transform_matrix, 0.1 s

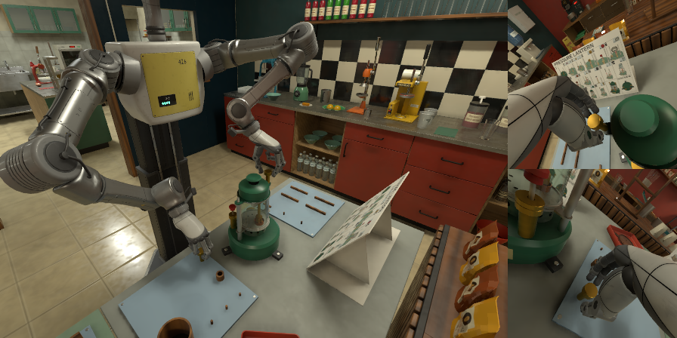R 449 -193 58, 0 0 -100, 100 1 0, 39, tips 14 23 134, 26 78 135, 7 78 135, -11 43 71. L 521 78 283, 0 -1 -100, -88 -47 1, 31, tips 15 -27 134, 26 -74 136, 7 -75 135, -11 -44 71. Base. Camera 980 -506 700, -59 65 -48, 74 67 0
right matrix: -0.005 1.000 0.002 0.449 1.000 0.005 0.001 -0.193 0.000 0.002 -1.000 0.058; gripper: 0.039; thumb: 0.014 0.023 0.134; index: 0.026 0.078 0.135; middle: 0.007 0.078 0.135; ring: -0.011 0.043 0.071
left matrix: 0.472 -0.881 -0.003 0.521 -0.881 -0.472 -0.006 0.078 0.004 0.006 -1.000 0.283; gripper: 0.031; thumb: 0.015 -0.027 0.134; index: 0.026 -0.074 0.136; middle: 0.007 -0.075 0.135; ring: -0.011 -0.044 0.071
base: 0.000 0.000 0.000

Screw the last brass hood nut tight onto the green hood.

right matrix: -0.005 1.000 0.002 0.449 1.000 0.005 0.000 -0.192 0.000 0.002 -1.000 0.058; thumb: 0.014 0.023 0.135; index: 0.026 0.079 0.136
left matrix: 0.468 -0.884 -0.001 0.521 -0.884 -0.468 0.000 0.078 0.000 0.001 -1.000 0.283; middle: 0.007 -0.074 0.135; ring: -0.011 -0.043 0.070
base: 0.000 0.000 -0.001
